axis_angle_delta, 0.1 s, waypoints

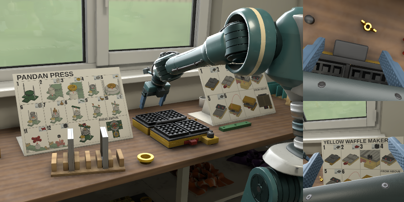R 488 -221 393, 89 44 -7, 45 -88 13, 110. L 682 314 79, 39 12 -91, 31 -95 1, 92. Base. Camera -841 688 563, 93 -23 -29, -23 -97 3

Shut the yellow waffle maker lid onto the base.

right position: 0.0 0.0 0.0
left position: 0.0 0.0 -0.5; rotation: 0.73 -0.68 -0.02 0.5
base: 0.0 0.0 0.0
